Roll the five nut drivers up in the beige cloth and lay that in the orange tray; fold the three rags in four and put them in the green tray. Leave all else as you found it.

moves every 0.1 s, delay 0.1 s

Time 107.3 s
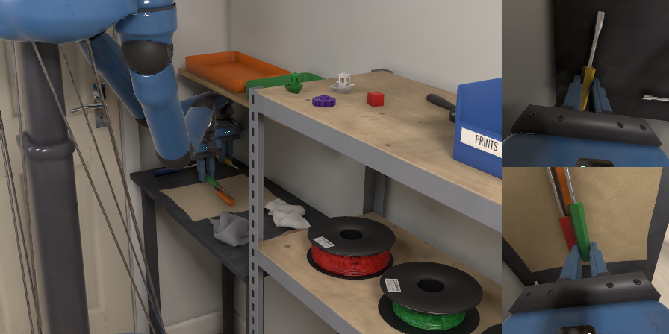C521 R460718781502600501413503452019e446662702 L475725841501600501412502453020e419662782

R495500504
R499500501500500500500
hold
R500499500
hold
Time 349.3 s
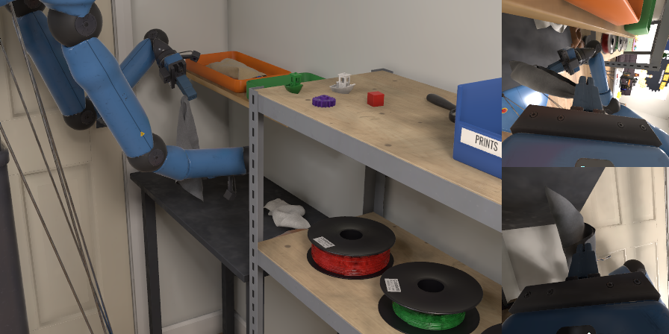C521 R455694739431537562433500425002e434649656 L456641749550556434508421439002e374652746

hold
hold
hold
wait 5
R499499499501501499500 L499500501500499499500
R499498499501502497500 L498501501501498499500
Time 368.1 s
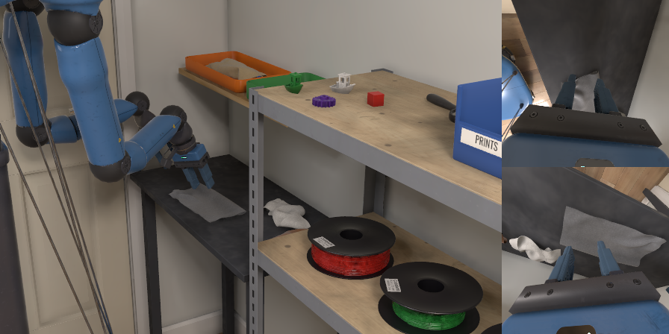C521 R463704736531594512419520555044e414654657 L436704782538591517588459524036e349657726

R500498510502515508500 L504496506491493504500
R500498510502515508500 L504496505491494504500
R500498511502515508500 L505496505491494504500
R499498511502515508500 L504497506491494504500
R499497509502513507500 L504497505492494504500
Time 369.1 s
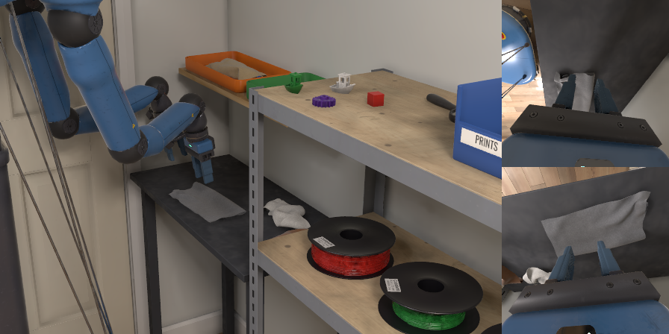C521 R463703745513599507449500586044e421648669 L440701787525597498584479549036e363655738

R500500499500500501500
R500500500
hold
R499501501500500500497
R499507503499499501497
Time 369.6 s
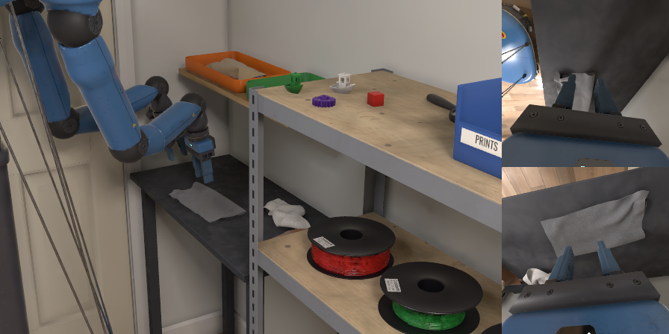C521 R463703745512599507450500586044e421648669 L440701787525597499584479549036e363656738

R500515507498498503500
R500525512497497505500
R499531514496496507500
R500530512496496506500
R500526508498497504500
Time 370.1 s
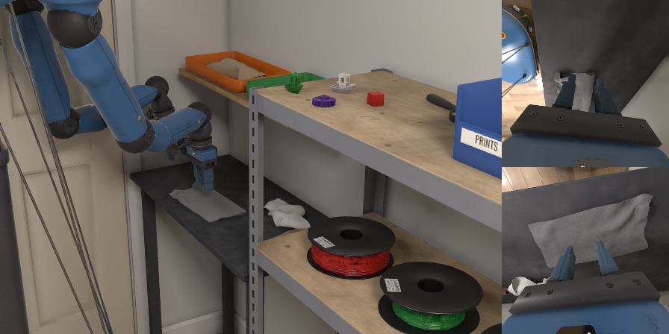C521 R462715751503600502445500584041e427640681 L440701787525597499584479549036e363656738

R499519504
R499511500
R499504499500500500500
hold
hold
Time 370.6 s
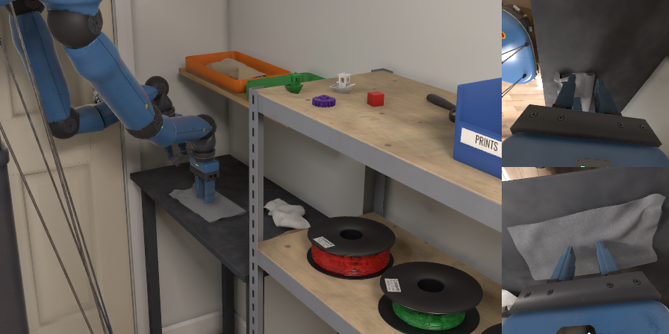C521 R462723752500600500444500583041e429637684 L440701787525597499584479549036e363656738

hold
R500501500
R500503500
R500505500
R500504500
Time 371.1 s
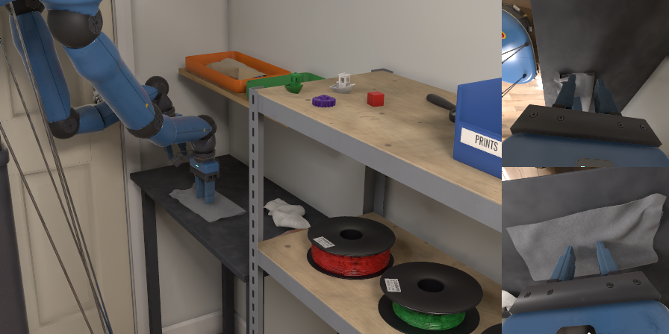C521 R462724752500600500444500583041e429637685 L440701787525597499584479549036e363656738

R500503500
hold
hold
hold
R500501500
R500502500
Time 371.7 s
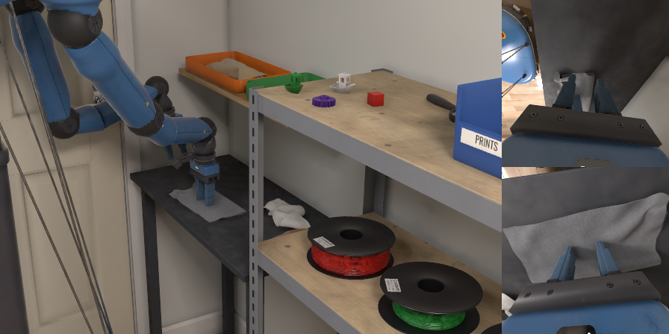C521 R462725752500600500444500583041e430636686 L440701787525597499584479549036e363656738

R500502500
R500503500
hold
hold
R500503500
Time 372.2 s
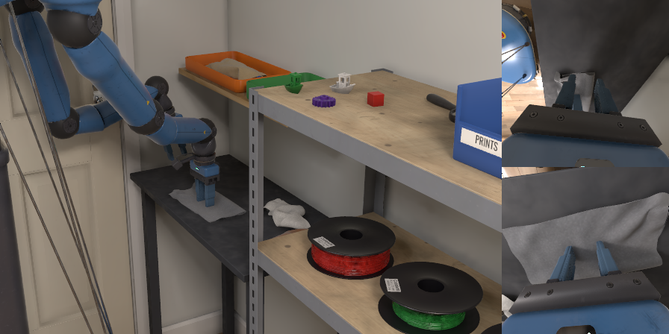C521 R462726752500600500444500583041e430635686 L439701787525597499584479549036e363655738

hold
hold
R500503500500500500493
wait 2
R500503500500500500504
R500503499500500500493
hold
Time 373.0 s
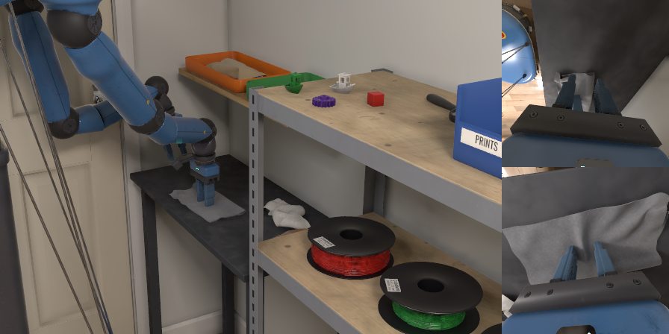C521 R462726753500600500444500583034e430635687 L439701787525597499584479549036e363656738

hold
R500502499500500500504
R500503499500500500493
hold
hold
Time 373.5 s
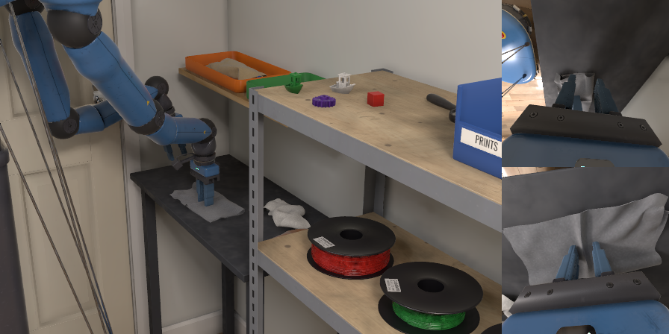C521 R462726752500600500444500583028e430635687 L439701787525597499584479549036e363656738

R499503499500500500504
R499503499500500500493
hold
hold
R500503499500500501504
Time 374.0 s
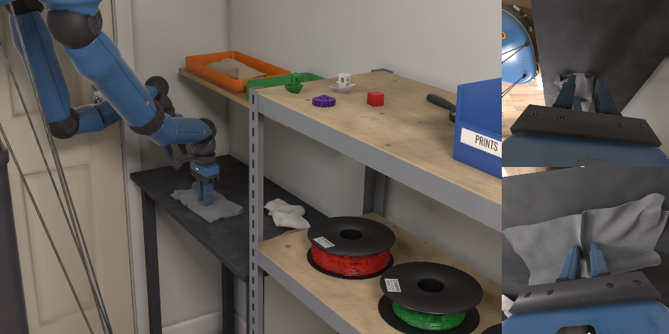C521 R462726752501600501444500583022e430635686 L440701787525597499584479549036e363656738

R500503499500500501504
R499503499500500500504
hold
R500503499500500500504
R500503499500500500504
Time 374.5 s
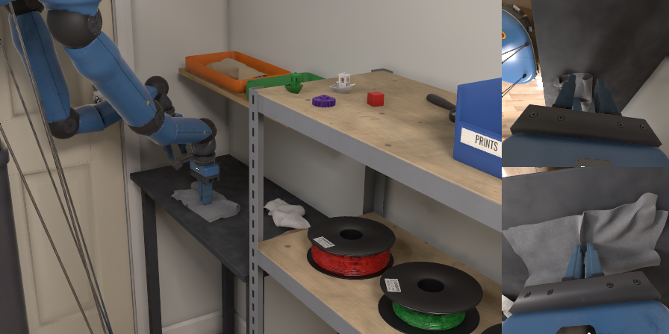C521 R462726753500600501444500583006e430635686 L439701787525597499584479549036e363656738

R500503499500500500504
R499503499500500500504
R499503500500500500504
hold
hold
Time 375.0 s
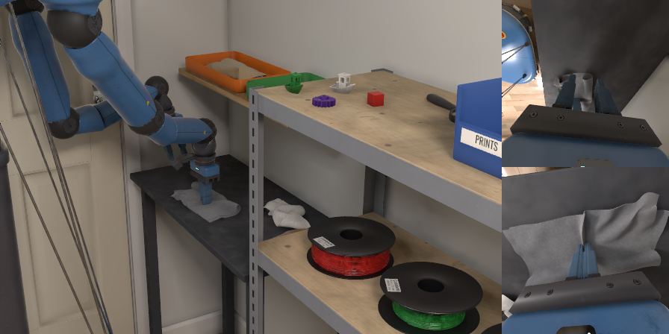C521 R463726752501600501444500583002e430635686 L439701787525597499584479549036e363656738

hold
hold
hold
hold
R499502500
hold
R499503500
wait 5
R499502500500500501540
hold
R499501500500500500500
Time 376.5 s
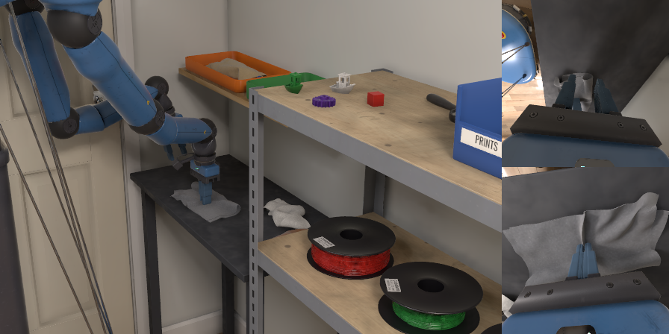C521 R463726752500600500444500583002e430635687 L440701787525597499584479549036e363656738

hold
hold
hold
hold
R500502499
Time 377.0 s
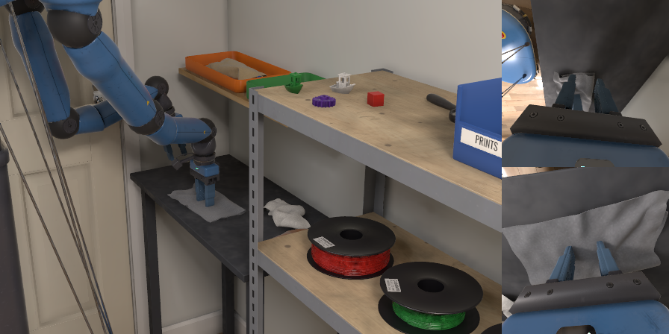C521 R462726753500600501444500583042e430635686 L439701787525597499584479549036e363656738

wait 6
R500501498
hold
hold
R500501499500500500503
R500499499
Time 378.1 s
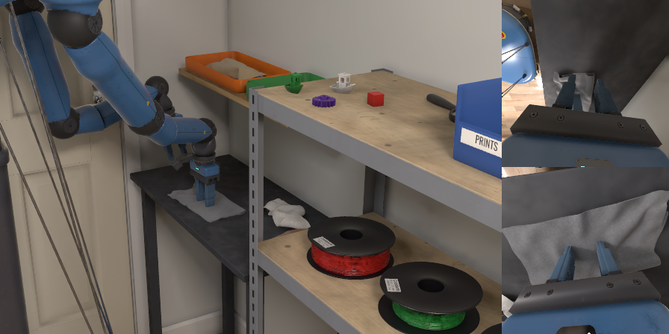C521 R462726753500600501444500583042e430636686 L440701787525597499584479549036e363656738

R500496498
R502491496
R506489492500501501500
R511490485500503501500
R516493478501504501500
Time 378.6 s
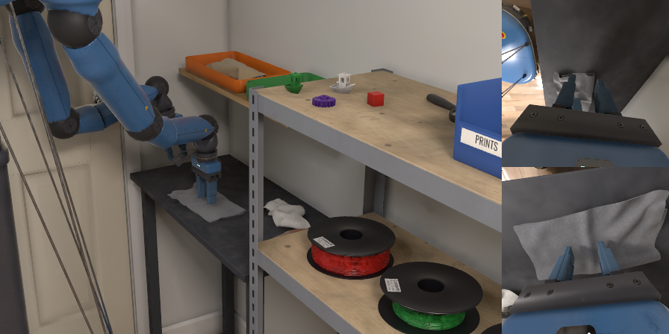C521 R465722748499600501445499584045e429640681 L440701787525597498584479549036e363656738

R519496473502504501500
R520497471502504501500
R519499472501504501500
R518500475501503501500
R515502480501502501500
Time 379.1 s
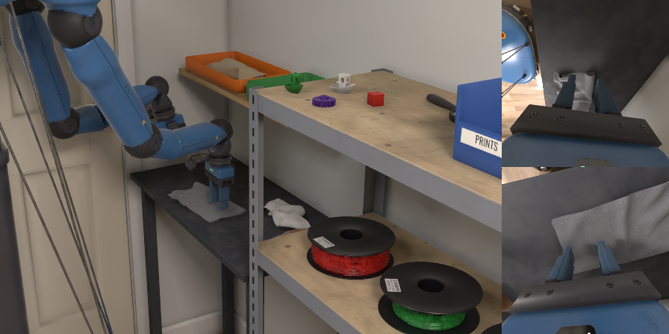C521 R476720734497600504452495587045e430646668 L440701787525597499584479549036e363656738

R511505485500501500500
R507504490
R504503494
hold
hold
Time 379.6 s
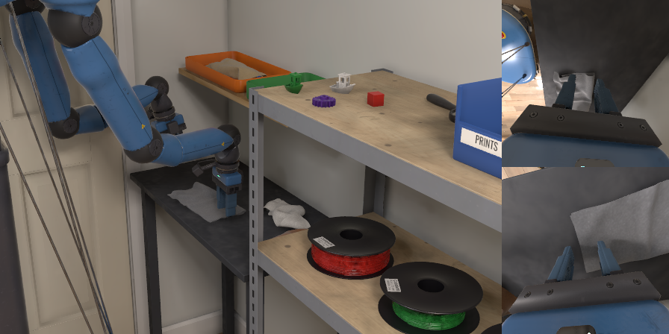C521 R479722729497600504452495588045e431647666 L440701787525597499584479549036e363656738

hold
R499501500
R498503500
R497504501
R496504501
R497504501
R498505501
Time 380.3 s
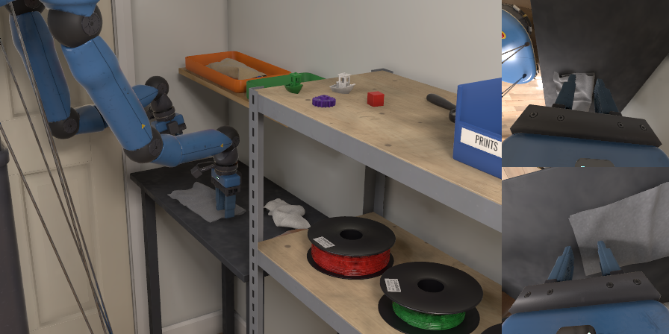C521 R478724729497600504452495588045e430647666 L440701787525597499584479549036e363656738

R499504501
R500503500
R500502500
hold
hold
